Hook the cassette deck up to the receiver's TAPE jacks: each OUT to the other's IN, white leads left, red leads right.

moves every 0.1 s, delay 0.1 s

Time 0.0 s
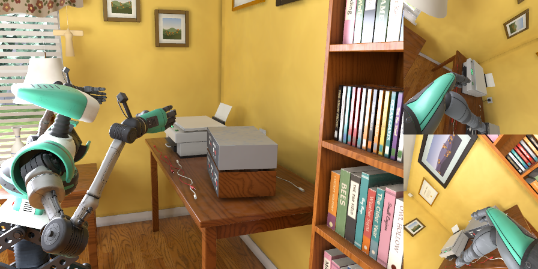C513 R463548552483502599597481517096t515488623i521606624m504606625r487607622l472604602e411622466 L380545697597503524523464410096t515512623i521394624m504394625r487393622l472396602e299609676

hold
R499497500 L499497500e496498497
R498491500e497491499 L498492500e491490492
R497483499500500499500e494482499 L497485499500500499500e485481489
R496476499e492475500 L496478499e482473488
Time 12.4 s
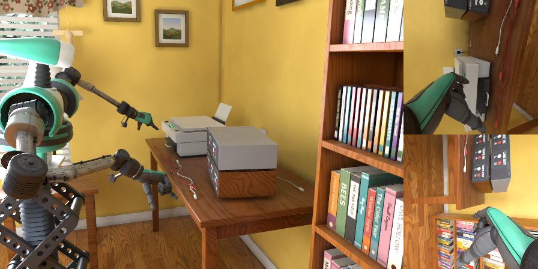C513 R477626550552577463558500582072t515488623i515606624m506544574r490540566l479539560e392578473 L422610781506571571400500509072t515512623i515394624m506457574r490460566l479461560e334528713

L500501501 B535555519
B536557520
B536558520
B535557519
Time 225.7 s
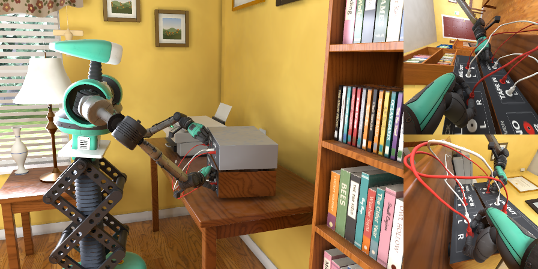C513 R521640622572556541486454588011t518529606i517565608m507543574r490540566l479539559e442565545 L512611672572569494489521597001t518465606i519443608m507455563r489457557l478458551e406609730

Lt500492496i501508496l500500499
L501500500500501499500t501486492i502513492m500500501l500501500
Lt502479487i503519487r500501501l500500501
L502499501500502498500t502477485i504521484r500501500l500500501
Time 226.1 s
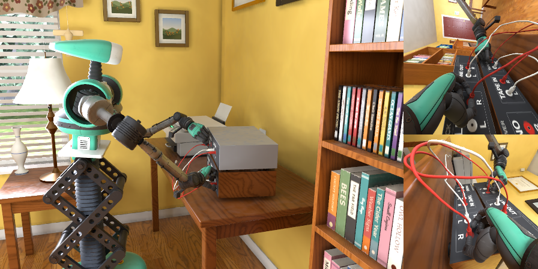C513 R521639622572556541486454588011t518529606i517565608m507543574r490540566l479539559e442565545 L512611672573568493490521597001t518465606i519443608m507455563r490457556l478459551e406609731

L504499502500501499500m500500499
L506499502r500499499l500500499
L508500502
L509500503t503477484
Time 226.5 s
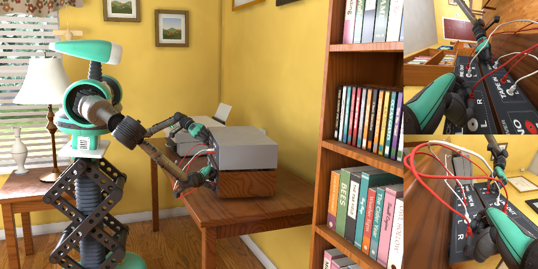C513 R521639622572556541486454588011t518529606i517565608m507543574r490540566l479539559e442565545 L513611672573568492491521597001t518465607i519443608m507455563r490457556l478459551e407609731

L510500503
L512500504
L514500504
L513501504
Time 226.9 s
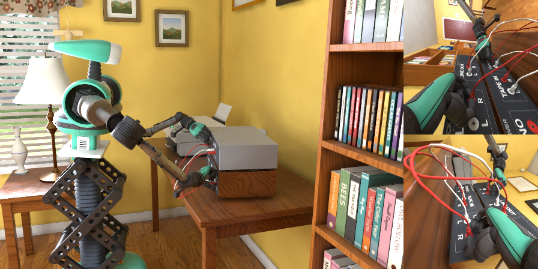C513 R521639622572556541486455588011t518529606i517565608m507543574r490540566l479539559e442565545 L515610672573568492491521597000t519465606i519443607m507455563r490457556l478459551e409608730

L510501503
L508502503
L505502502e501501496
L502502501
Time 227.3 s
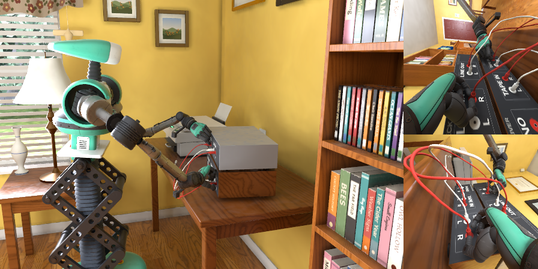C513 R521639622572556541486455588011t518529606i517565608m507543574r490540566l479539559e442565545 L516610672574567492491521597000t519465606i519443607m507455563r490457556l478459550e408608730

L501501500
L500501500
L500501500
hold
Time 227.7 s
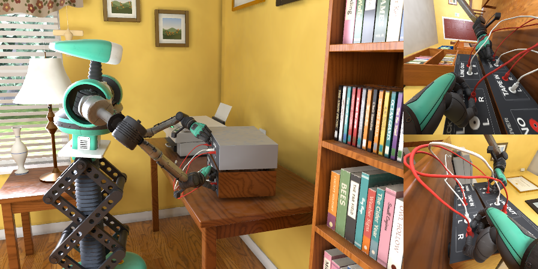C513 R521640622572556541486455588011t518529606i517565608m507543574r490540566l479539559e442565545 L515610672574567492491521597000t519465607i519443608m507455563r490457556l478459550e408609730

hold
hold
Lt502480487i504518488r500500499l501499500
Lt502481487
L500501500t502479485i505519486
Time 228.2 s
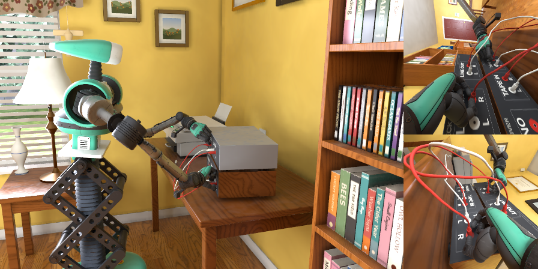C513 R521639622572556541486454588011t518529606i517565608m507543574r490540566l479539559e442565545 L515610672574567492491521597000t519464607i518444608m507455563r490457556l478458550e408608730

Lt502477483i505521484
Lt501486492i503513492
L500500500t500499499i500501499
L500499501t500501500i500499500
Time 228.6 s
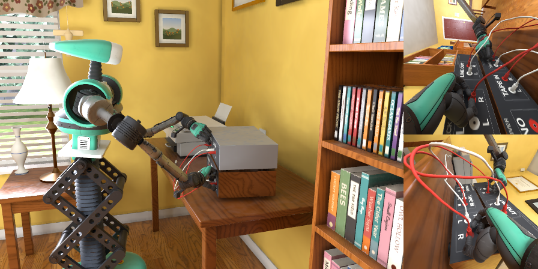C513 R521640622572556541486454588011t518529606i517565608m507543574r490540566l479539559e442565545 L515610672574567492491521597000t518465607i518444608m507455563r490457555l478458550e408608730

Lt500502500i500498500
L498499500t500503500i499497500
L493499499t500504500
L491499499t500507501i499492500m500501504r500501502l500501501
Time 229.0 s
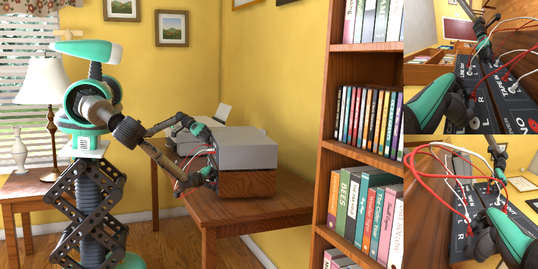C513 R521640622572556541486454588011t518529606i517565608m507543574r490540566l479539559e442565545 L514610672573568492491521597006t518468607i518440608m507455563r490457555l478458550e407609730

L494499499t499507500i499492500m500501506r500502506l501502505
Lm500500506r500502504l500502504
Lt499502499m500500506r500503504l500502506
L500500500m500500505r500502504l500500503
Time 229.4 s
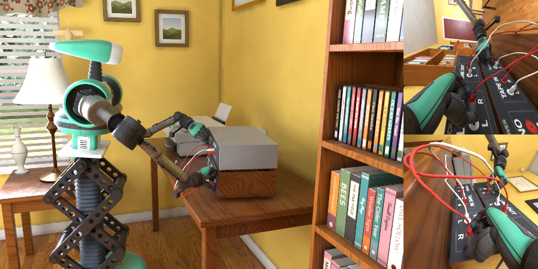C513 R521640622572556541486454588011t518529606i517565608m507543574r490540566l479539559e442565545 L513610672573568492491521597015t517474606i517433608m507456571r490460561l478461556e406609730

Lm499500504l500500503
hold
Lt500500501i500499501m500500501r500500502
Lt501505508i499492509l501500501
Lt501518516i497479516r500499501
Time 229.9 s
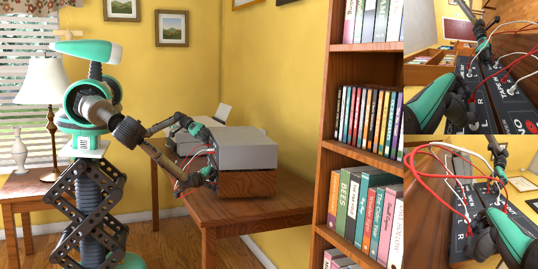C513 R521640622572556541486454588011t518529606i517565608m507543574r490540566l479539559e442565545 L513610672573568492491521597017t518475609i517430612m506456574r490461565l478460558e406609730

Lt500529516i498472514r500499501
Lt499530508i500473505
Lt498520500l500501501
Lt498510498i501493498
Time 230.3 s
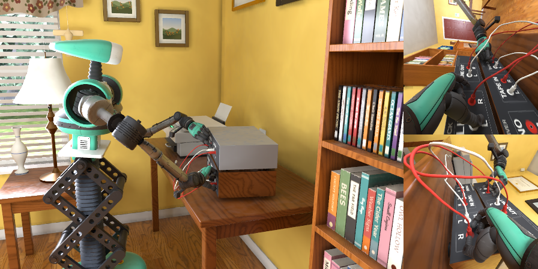C513 R521640622572556541486454588011t518529606i517565608m507543574r490540566l479539559e442565545 L513610672573568492491521597064t517506624i515398625m506456574r490460566l479460559e406609730

Lt498504499
hold
Lt499491502i499502501
L499499500t500485502i500507501
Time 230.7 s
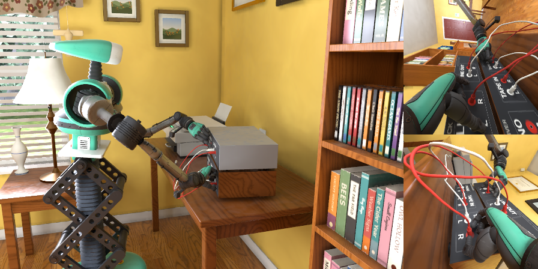C513 R521640622572556541486454588011t518529606i517565608m507543574r490540566l479539559e442565545 L513610672573568492491521597068t515511623i515398625m506456574r490460566l479461560e406609730

L497499499t500485501i500511500
L496499499t500489500i500511500
L496499499t500491499i500510499
L497499499t500488500i500511500
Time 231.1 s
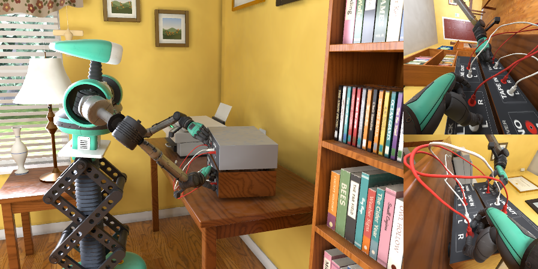C513 R521640622572556541486454588011t518529606i517565608m507543574r490540566l479539559e442565545 L512610672573568492491521597046t515495625i515411626m506456574r490460566l479461560e405609731

L498499499t500488500i500512500
L498499499t500489500i500512500
Lt500491500i500512500
Lt500492500i500507500
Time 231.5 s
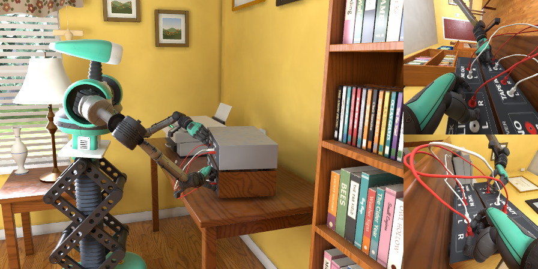C513 R521640622572556541486454588011t518529606i517565608m507543574r490540566l479539559e442565545 L511609671573568492491521597025t515481624i515426625m506456574r490460566l479461560e405609731

Lt500496500i500505500
Lt500497500i500504500
Lt500497499i500504499
Lt501486496i502515496m500500498r500500498l500499498
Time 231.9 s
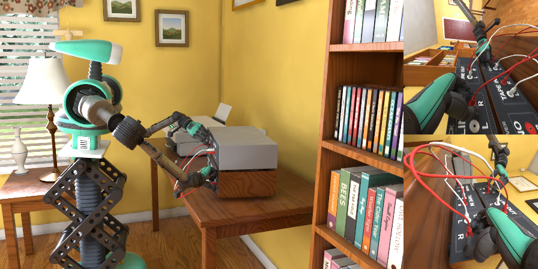C513 R521640622572556541486454588011t518529606i517565608m507543574r490540566l479539559e442565545 L511609671573568492491521597015t515475625i515433626m506456574r490460566l479461560e405609731

Lt500498499i500503499m499500500r499500500l501500500
Lt501491498i501508498m500500499r500500498l501500499
Lt499505502i498492502m500500501r500500501l500500501
Lm500500501
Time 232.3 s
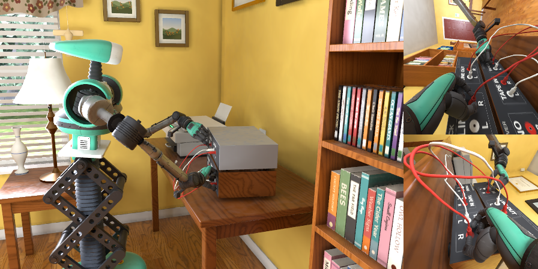C513 R521640622572556541486455588011t518529606i517565608m507543574r490540566l479539559e442565545 L511609671573568492491521597004t515468623i516441624m506456573r490460565l479461559e405609731

Lt500506502i499493502l500500501
Lt500502501
hold
Lt500499500
hold
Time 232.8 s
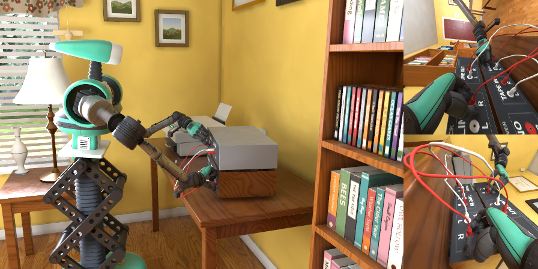C513 R521640622572556541486454588011t518529606i517565608m507543574r490540566l479539559e442565545 L511609671573568492491521597012t515472625i515434626m506456574r490460566l479461560e405609731

hold
Lt500493500i500505500
L500499501
Lt500493500i500506500
Lt500499499i501506500
L499500500i501506500
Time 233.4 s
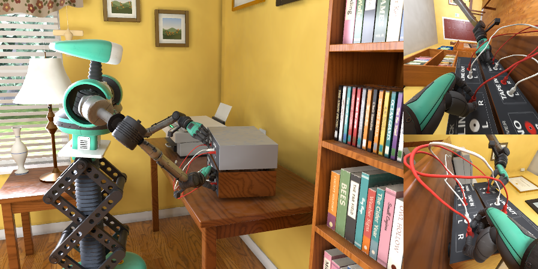C513 R521640622572556541486455588011t518529606i517565608m507543574r490540566l479539559e442565545 L511609672573568492491521597003t515467625i516441626m506456574r490460566l479461560e405609731

Li501506500
Lt501492498i501507498
Lt503475491i504522490m500500498r500500498l500500498
Lt505462481i507534479m500500497r500500497l501500497
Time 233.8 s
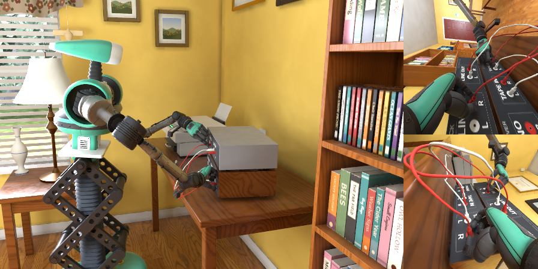C513 R521640622572556541486454588011t518529606i517565608m507543574r490540566l479539559e442565545 L511609672573568492491521597000t515466624i516445625m506456573r490460565l478461559e405609731

Lt506459477i509537475m500500497r500500497
Lt506459478i509538475m500500497r500500497l501499497
Lt505462481i508535478m500500497r500500497
Lt504469486i506529484m500500497r500500497l500500498
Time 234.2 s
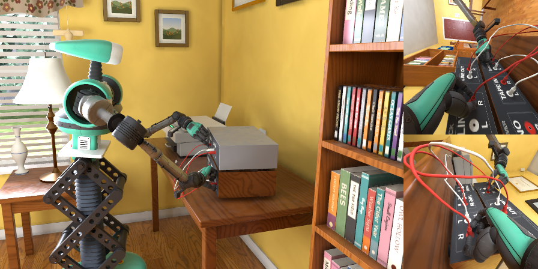C513 R521640622572556541486454588011t518529606i517565608m507543574r490540566l479539559e442565545 L511609672573568492491521597000t515465624i516445625m506456570r490460561l479460555e405609731

Lt503477491i504522490m500500497r500500497l500500498
Lt502480493i503518492m500500497l500500498
Lm500500497r500499497l500499498
Lt503480493m500500497l500499498
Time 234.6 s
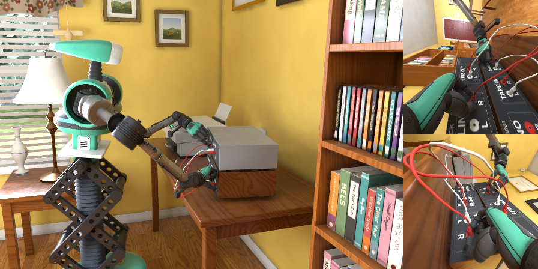C513 R521640622572556541486455588011t518529606i517565608m507543574r490540566l479539559e442565545 L511609672573568492491521597000t515465624i516445625m506456565r490459557l478459552e405609731

hold
L501499500m500499498r500499499l500499499
L502499501
L503500502
L505500503t502476490i504523489m500500499r499498499
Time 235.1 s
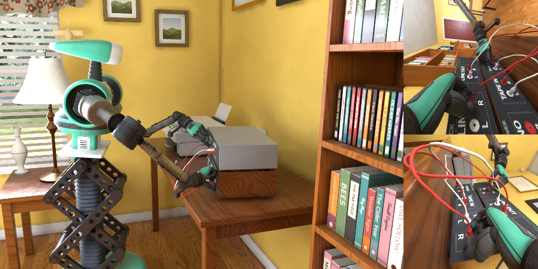C513 R521639622572556541486454588011t518529606i517565608m507543574r490540566l479539559e442565545 L511609672573568492491521597001t516465624i516445625m506455563r490458556l478458551e405609731

L506500503t503472488i505527486
L508501504t503468485i506530483
L509501504t504465483i507534480
L510501504t504462479i508537476
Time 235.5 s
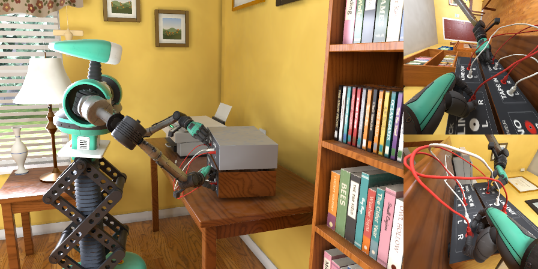C513 R521639622572556541486454588011t518529606i517565608m507543574r490540566l479539559e442565545 L511609672573568492491521597000t516464624i517445625m506455563r490457556l478458551e406609731

L511501504t504461478i508538474
Lt504460478i508538475
L509500503
L506500502
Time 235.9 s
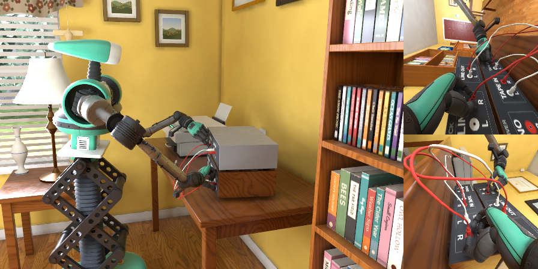C513 R521639622572556541486455588011t518529606i517565608m507543574r490540566l479539559e442565545 L511609672573568492491521597000t517464624i517444625m506455563r490457556l478458551e406609731

L504500501
L501499499
L500499499
hold
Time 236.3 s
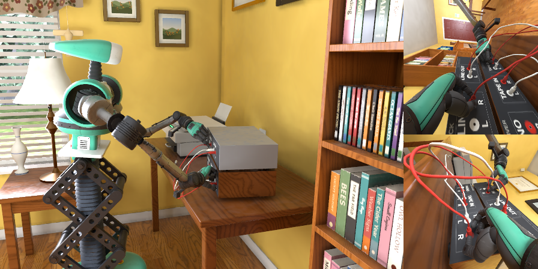C513 R521640622572556541486455588011t518529606i517565608m507543574r490540566l479539559e442565545 L511609672573568492491521597000t516464624i517445625m506455563r490457556l478458551e405609731

hold
hold
Lt503468484i507535479
Lt502479492i503517493m500500502
Lt500505502i499484503r500502502l500501501
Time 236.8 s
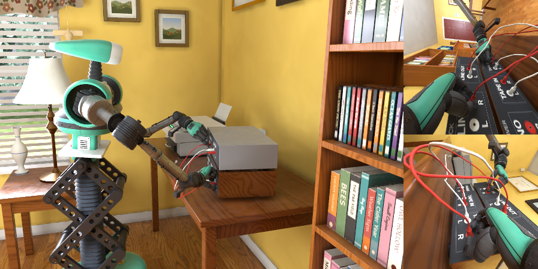C513 R521639622572556541486455588011t518529606i517565608m507543574r490540566l479539559e442565545 L511609672573568492491521597000t516464624i517445625m506455563r490457556l478458551e405609731

Lt499536502i498462502m500500506r500501504l500500503
Lt497544500i497454499m500502508r501503507l500501504
Lt499537497m500501508r500501507l501502506
Lt500519496i500485496m500500505l501502505
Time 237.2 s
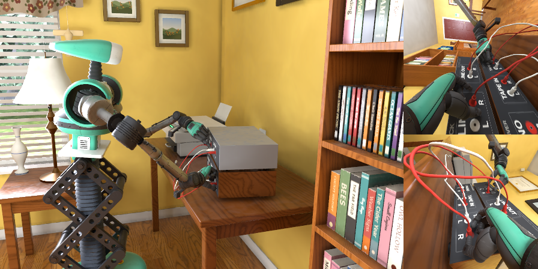C513 R521640622572556541486454588011t518529606i517565608m507543574r490540566l479539559e442565545 L511609672573568492491521597061t514505625i516401626m506457572r490460563l478460556e406609731

Lm500500503r500500502
Lr500500502
Ll500500501
hold
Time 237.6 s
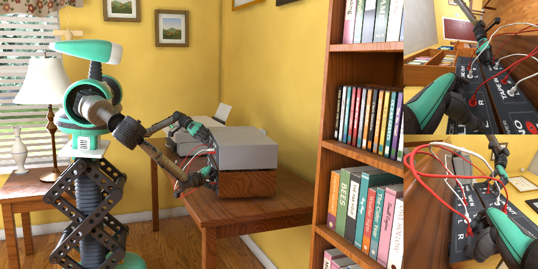C513 R521640622572556541486454588011t518529606i517565608m507543574r490540566l479539559e442565545 L511609672573568492491521597071t515512623i516396624m506457574r490460566l478461560e406609731

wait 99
R499497499t500498500i500502500 L498495500t500493502i499502501
R498495498t499495500i499505500 L496490501t500487501i499508501
R496491495 L492481504500499500500t500485500i500512501
R494489492 L488477509500497500500t500489496i500513496
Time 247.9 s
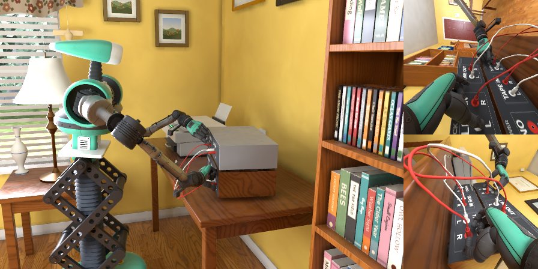C513 R520638621572556541486455588017t517525606i517569608m507543574r490540566l479539559e441564544 L510605672573568493490521597054t515500624i515405626m506457574r490460566l478461560e406609732

R491485489500501499500t500499500 L481481520501492499500t500491491i500511491e484504507
R487484486500501498500 L475490530501486499500t501488484i501511484
R483482482500502497500 L473501536501482499500t501490486i501510486
R479483478501504496500 L474507537501481499500t500489491i501510492
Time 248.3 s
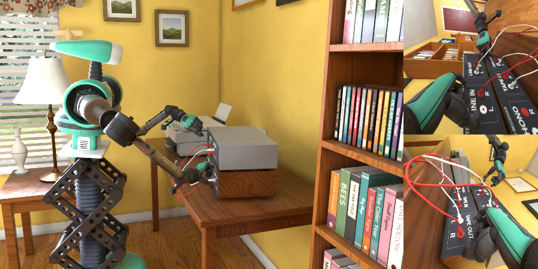C513 R515631615574554539486455588018t517524606i517570608m507543574r490540566l479539559e434560537 L501600684574567506474521594031t516485609i516422610m506457574r490460566l478461560e395611735

R477484476501505495500 L477514537502480500500t500490497i501510498
R477486476501504495500 L480518536503480502500t501489499i501511500e461509491
R480487479501504495500 L483523535503480503500t500499499i500502499m500500499r500500499
R483489482501504496500 L485526534503480504500t501493497i502507496m500500497r500500498l501500498
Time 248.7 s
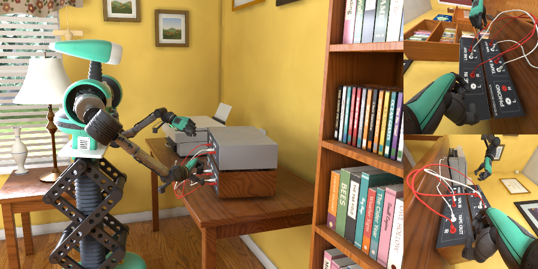C513 R506625605581548534490455589018t517524606i517570608m507543574r490540566l479539559e421557529 L492608701568567530446517583016t517475606i517432607m506457574r490460566l478461560e379614733

R486492486501503496500 L486527533503479504500t500503500i500502500m500499500r501500500l501500500
R489493488 L486528533503479504500t501499501m500500501r500500501
R492495492500501498500 L486528532503480504500t500499502l500500501
R495497495 L487528533503480504500
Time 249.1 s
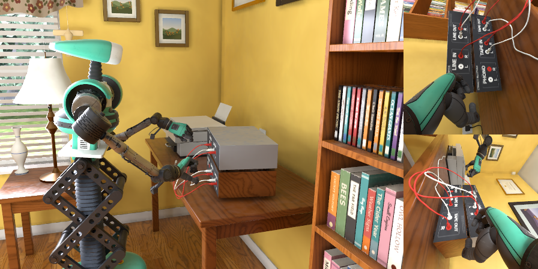C513 R502622601583545532490455589018t517524606i517570608m507543574r490540566l479539559e415555526 L486618714555569548427512567013t517473607i517435608m506457574r490460566l479461559e369616727

R498499498 L487529533503480504500t500494498i501507497m500500499r500500499l500500499
L486529533503480505500t500499500i500501500m500500501r500500499l501500500
L484528532503480504500m500500501r500500501l500500501e488501486
R500500500 L483526532503480503500m500500501r500500501l500500501e489500492
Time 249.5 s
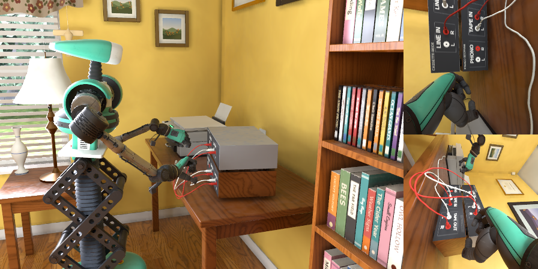C513 R501622600584545532490455589018t517524606i517570608m507543574r490540566l479539559e414555525 L479630729533569564409504542009t517471607i518436608m506457575r490460566l479461560e363617719

L481525533504480502500e489498499
L480523532503480502500i500499500e490498496
L480523531503480502500e492498495
L481524530503482501500e494498499
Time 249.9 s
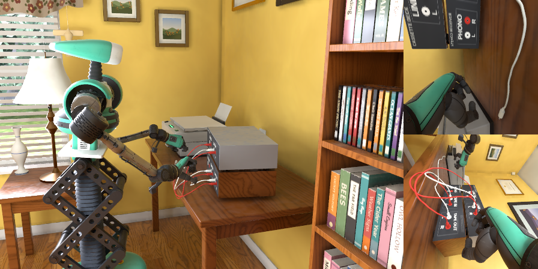C513 R501622600584545532490455589018t517524606i517570608m507543574r490540566l479539559e414555525 L471638741515567573402501519010t517471607i518435608m506457575r490460566l479461560e358616718

L486525525503486501500e497499501
L492525520502490501500e500501499
L497519513501494500500
L499513507
